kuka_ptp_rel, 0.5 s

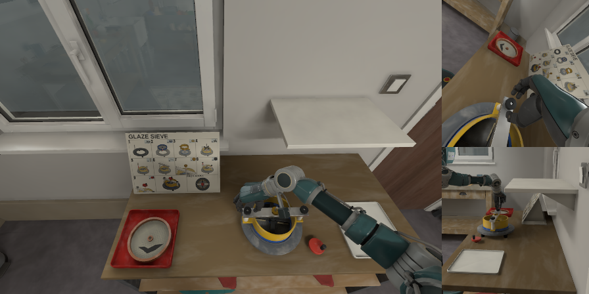R joints 29 46 -48 97 79 -60 -51, 464 -123 156, 0 -1 -100, 19 98 -1, 37, tips 15 20 124, 24 73 125, 6 72 125, -10 40 66, -22 39 60. Torso joints 855. Base. Camera 134 -8 819, 70 -3 -71, -4 -100 0

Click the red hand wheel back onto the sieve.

PTP_REL {A1 -0.50, A2 -0.21, A3 -0.13, A4 -0.59, A5 -0.11, A6 0.57, A7 -0.66}
GRIP(22.2)
SET_thumb({thumb_x 0.2, thumb_y 5.4, thumb_z 0.1})
SET_index({index_x 0.0, index_y -8.0, index_z 0.0})
SET_middle({middle_x 0.0, middle_y -7.1, middle_z 0.4})
